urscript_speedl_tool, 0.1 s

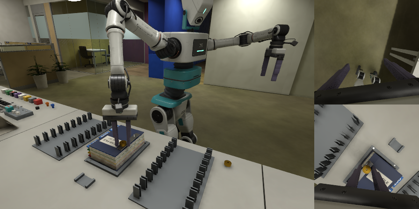R -140 414 583, 0 100 -1, -100 0 -3, 38. L 686 211 1000, 0 100 0, -14 0 -99, 128. Base. Camera 512, 0 38 93, 100 -1 0

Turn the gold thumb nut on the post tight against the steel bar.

speedl(in_tool([0.002, -0.006, -0.001, 0.05, 0.07, -1.94]), a=5) # right
rq_move(179) # right
speedl(in_tool([0.000, 0.000, 0.000, 0.00, 0.00, 0.00]), a=5) # left
rq_move(0) # left
set_base([0.000, 0.000, 0.00])
